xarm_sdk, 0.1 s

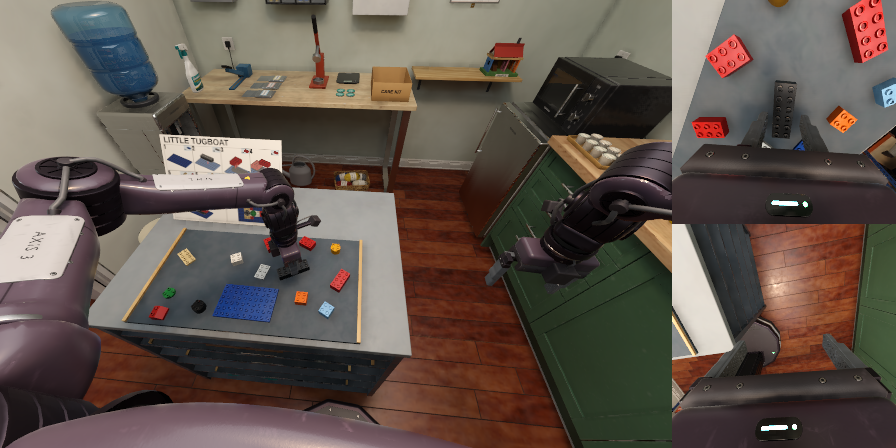R 438 -335 206, 0 0 -100, 0 -100 0, 110. L 498 205 56, 0 0 -100, -84 -54 0, 46. Base. Camera 134 12 669, 66 11 -75, 16 -99 0
right.set_servo_cartesian([438.2, -335.0, 205.9, -180.0, 0.1, 0.0])
right.set_gripper_position(850)
left.set_servo_cartesian([498.3, 204.6, 55.8, 180.0, 0.2, -57.5])
left.set_gripper_position(355)
base.move(0.0, 0.0, 0.0)

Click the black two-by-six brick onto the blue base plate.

right.set_servo_cartesian([438.6, -335.2, 205.5, -179.9, 0.1, 0.0])
left.set_servo_cartesian([498.9, 205.0, 50.9, 180.0, 0.2, -57.6])
base.move(0.1, 0.0, 0.0)
